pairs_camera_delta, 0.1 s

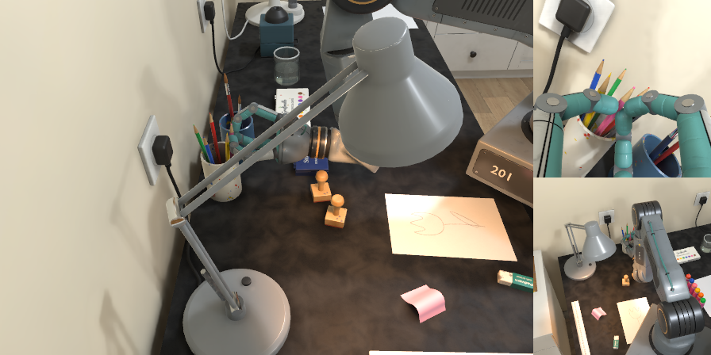R -69 -81 779, -99 -10 7, 12 -74 66, 5, tips 0 -13 132, 9 6 131, -5 5 132. Camera 624, -5 -72 -69

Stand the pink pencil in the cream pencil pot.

position x=+0 y=+1 z=+1 rotation rx=-0.1 ry=+0.2 rz=-0.2 grip=-5 thumb thumb_x=+0 thumb_y=+3 thumb_z=-1 index index_x=-1 index_y=-1 index_z=-1 middle middle_x=+2 middle_y=-3 middle_z=-2
